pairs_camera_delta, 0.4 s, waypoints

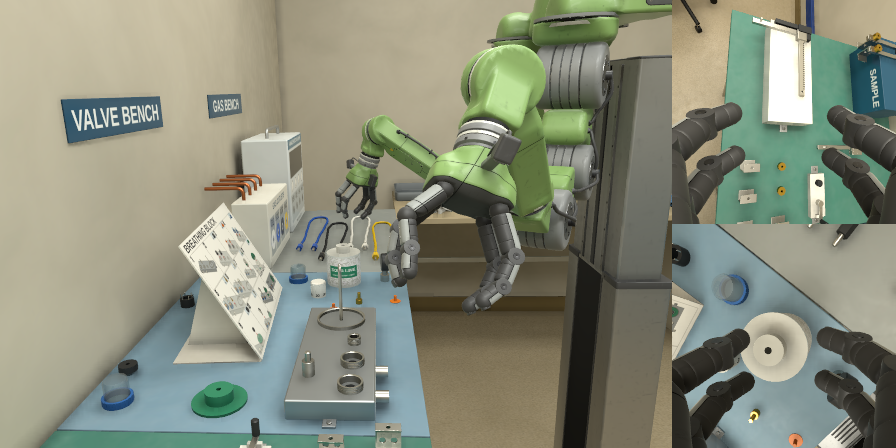R 47 -36 1536, -29 89 34, 80 3 60, 48, tips 18 -32 147, 18 32 146, -18 32 146, -18 -32 146. L 106 60 515, -34 89 -32, -93 -36 -1, 61, tips 18 38 146, 18 -38 147, -18 -38 147, -18 39 147. Base. Camera 1407, -3 -97 -25

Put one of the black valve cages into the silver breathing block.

R: position x=+0 y=+0 z=+0 grip=+1 thumb thumb_x=+0 thumb_y=+0 thumb_z=+0 index index_x=+0 index_y=+0 index_z=+0 middle middle_x=+0 middle_y=+0 middle_z=+0 ring ring_x=+0 ring_y=-1 ring_z=+0 | L: position x=+0 y=+0 z=+0 grip=+1 thumb thumb_x=+0 thumb_y=+0 thumb_z=+0 index index_x=+0 index_y=+0 index_z=+0 middle middle_x=+0 middle_y=+0 middle_z=+0 ring ring_x=+0 ring_y=-1 ring_z=+0 | base forward=+101 left=+14 turn_left=+0.2
